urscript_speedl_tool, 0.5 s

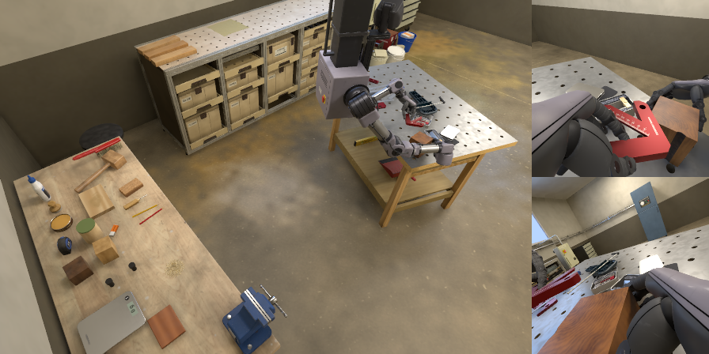R 949 1268 1447, -47 47 74, 83 -4 55, 96, tips 15 -16 120, 26 108 123, 5 101 126, -16 100 122, -39 98 105. L 875 1196 1619, -12 81 -58, -99 -9 8, 8, tips 17 -30 124, 22 -63 126, 5 -45 62, -12 -43 55, -28 -40 51. Base. Camera 1348, -1 73 68, 100 2 0

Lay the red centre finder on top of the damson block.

speedl(in_tool([0.000, 0.000, 0.000, 0.00, 0.00, 0.00]), a=5) # right
rq_move(0) # right
set_thumb([-0.002, 0.000, -0.002]) # right
set_index([0.000, 0.000, 0.000]) # right
set_middle([0.000, 0.000, 0.000]) # right
set_ring([0.000, 0.000, 0.000]) # right
set_little([0.000, 0.000, 0.000]) # right
speedl(in_tool([0.074, -0.047, 0.050, -0.35, -0.06, 0.48]), a=5) # left
rq_move(255) # left
set_thumb([0.000, 0.000, 0.000]) # left
set_index([0.000, 0.000, 0.000]) # left
set_middle([0.000, 0.000, 0.000]) # left
set_ring([0.000, 0.000, 0.000]) # left
set_little([0.000, 0.000, 0.000]) # left
set_base([0.000, 0.000, 0.000])
